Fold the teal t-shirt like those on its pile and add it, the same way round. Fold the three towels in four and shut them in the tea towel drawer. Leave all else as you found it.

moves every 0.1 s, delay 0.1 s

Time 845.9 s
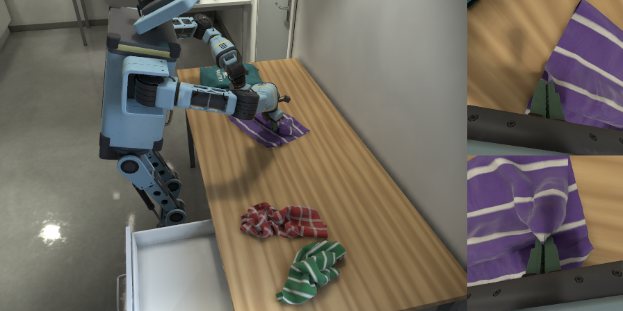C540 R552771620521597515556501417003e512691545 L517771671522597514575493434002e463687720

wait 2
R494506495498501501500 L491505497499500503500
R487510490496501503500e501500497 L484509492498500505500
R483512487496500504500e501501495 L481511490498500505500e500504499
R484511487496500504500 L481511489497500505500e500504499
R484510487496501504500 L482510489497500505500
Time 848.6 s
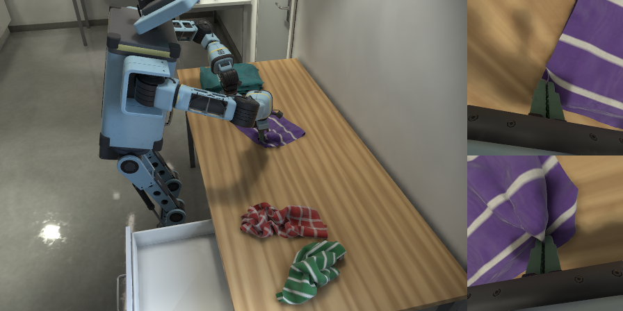C540 R535779609506600505514504401003e511694538 L501779659507600504571498430002e463692718

R500501495499516500500 L495501500500503502500
R501501494499516501500 L495502500
R501502494500516501500e500499498 L495502500501503502500
R501502494500516500500 L495502500501503502500
R501501495499515500500 L496502500
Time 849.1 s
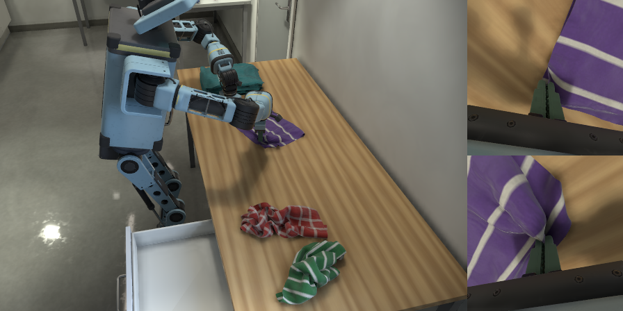C540 R534779608504600505486505401003e511695537 L500779658506600503569498427002e463692718

R500502496499509500500 L496502501501502501500
R501502497499504500500
hold
hold
R499502496 L496502500
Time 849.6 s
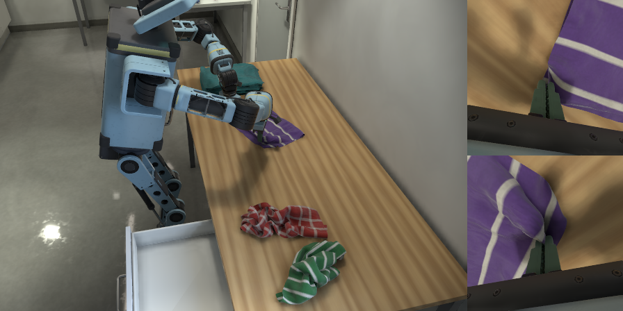C540 R534779607504600504473505404003e511695536 L500779657506600503567498426002e463692717

R496502495499501499510 L494502498501500501511
R497501495 L494500500
R499500498499500500514 L496498502500501501524
R500499500 L498498503
R500498500 L498499503
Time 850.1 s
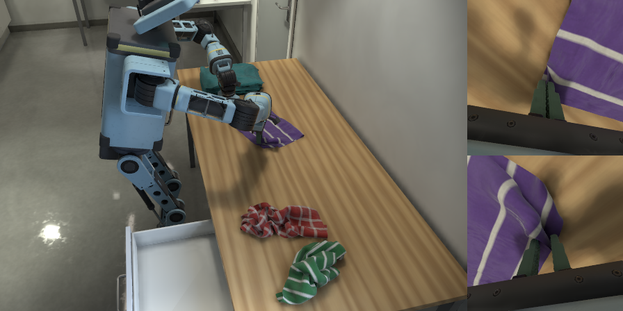C540 R533779605505600503473504404026e511695535 L498779657505600504567499426002e463692718

L499499501500500500500
R500498500500500500503 L499497500500500500506
R500488501 L499487502
R500476501 L499476504
R500473501500495499500 L500473505500501500500
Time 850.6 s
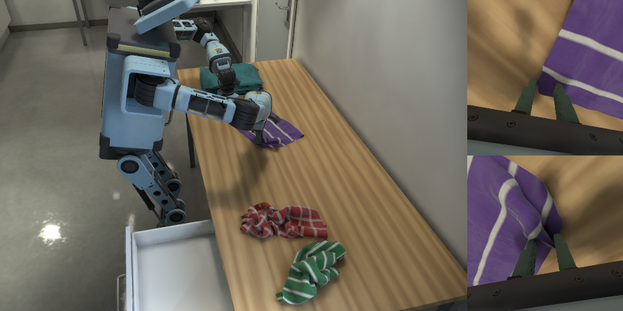C540 R533776605504600503473504404030e511694534 L497776658505600503567499426030e462691719

R499477501500489499500 L501478506500502500500
R499481501499487499500e504486498 L502482507501503500500
R499484501499486499503e503486500 L503484508501503500503e498487505
R499486501499485499500 L504485508500503501500
R500485501499485499500 L504485508500503500500
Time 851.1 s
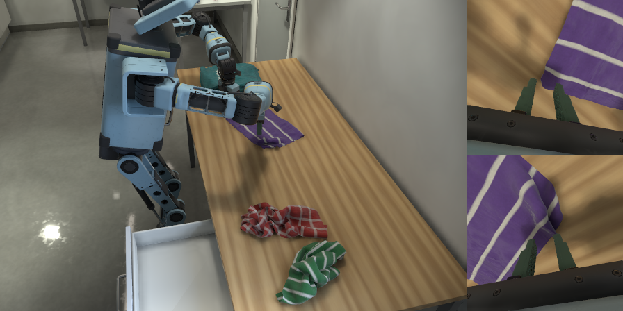C540 R533765606506600503488504401030e513686533 L498766661505600504564500423030e460684723

R498487502499485499500 L503487508500503500500
R499486502499485499504 L504486508500503500500
R499487502499485499500 L504486508501503501500
R499487502499485499500 L504487508501503501500
R499486502499485499500 L504487508500503500500
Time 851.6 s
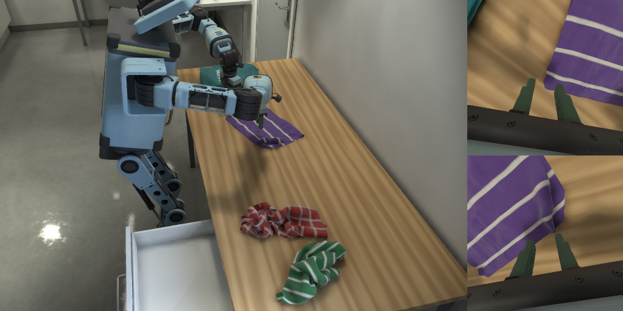C540 R532757607507600503519502402034e514682532 L500757666505600504559501420033e458679726

R499487501499487499500 L504487508500503500500
R499492501499492500500 L502492505
hold
L500500500
hold
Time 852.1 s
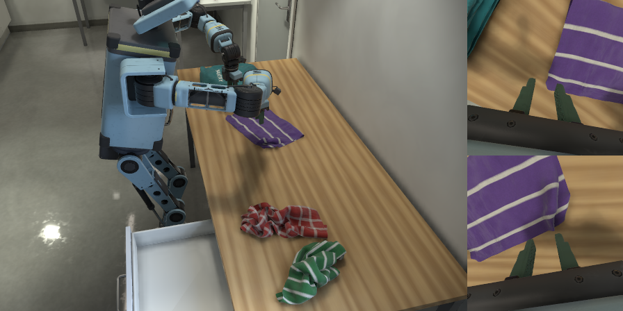C540 R532751607507600503537500407034e514679532 L502752669505600504556501417033e456676727

B501500500
B509502500
B524505500
B538508500
B543509500
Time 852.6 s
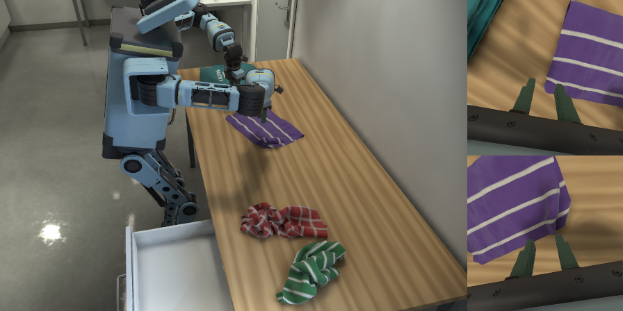C540 R537751610507600503537500407034e518679534 L507751671505600505556501417033e460676729

B538508500
B524505500
hold
hold
hold
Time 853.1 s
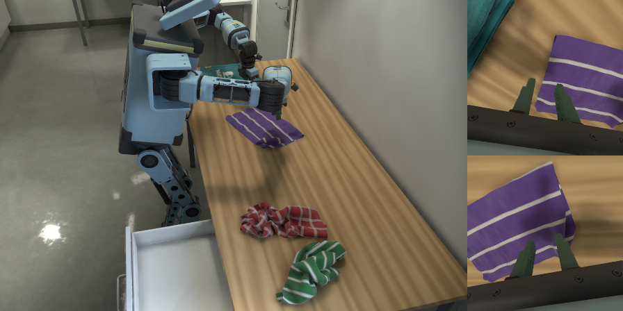C540 R551752616507600503537500407034e533679541 L521752677504600504556501417033e475676736

hold
hold
hold
hold
hold
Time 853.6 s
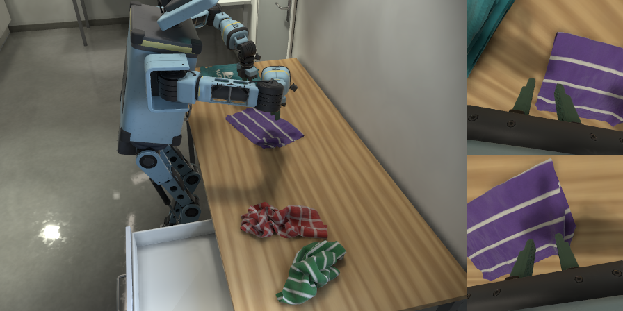C540 R550752616507600503537500407034e532679540 L520752677505600504556501417033e475676735

hold
hold
R485502511500500500504 L509502504500500500504
R469504522500500500507 L518505509500500500507
R461505528 L522506511
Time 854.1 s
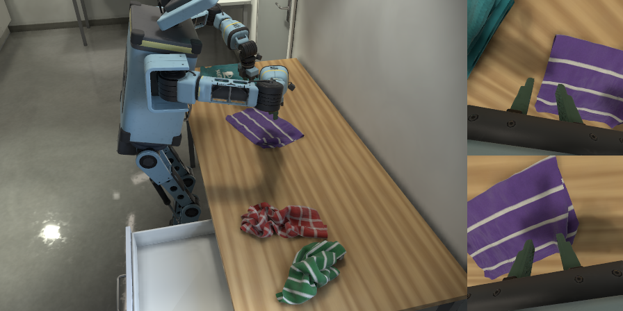C540 R546752619507600503537501407041e532679541 L523753678505600504556501417040e475676735

R463505528 L521506511500500500503
R463506527e497504529 L520506510
R463507527500500500504e496504530 L519507509
R465508527500498500500e494507532 L517509508499500500500
R466511528499497501500e492510533 L513511508498501500500
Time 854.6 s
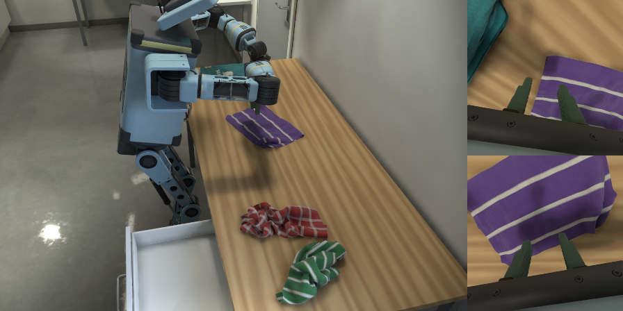C540 R526755634507600503537500407045e532682557 L534756683504600504556501417043e478678732

R468514528498495502500e489511536 L509513507498501500500
R469517528497494502500 L506515506497501500500
R470518529497493501500 L504517505497501500500
R470518529497493501500 L504517505497502500500
R470519529497493501500 L503517504497502500500
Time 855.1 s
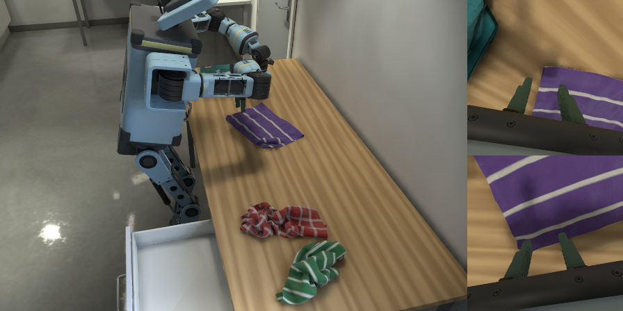C540 R510764650504600499547497412045e526689576 L538764686503600499555498416043e479682731

R473518527497493501500 L503516504497501500500
R483511517 L501510502
R494503506 L501503500499500500500
hold
hold
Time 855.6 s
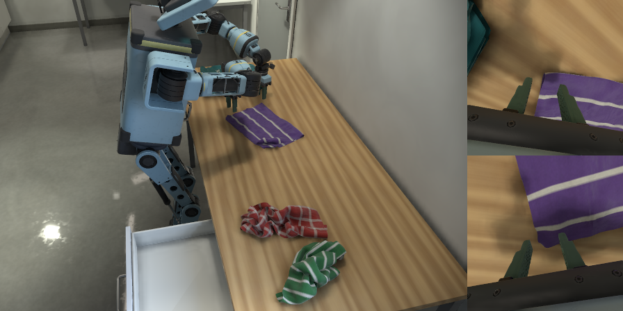C540 R501770660503600495553494415045e517694590 L539770687503600495553495416043e478686731

R500508499500500501500 L499507497
R498515499500500501497e497505501 L499515494
R498518499 L499519493
R498517499500500500497 L499517493500501500497
R497518499 L498518493
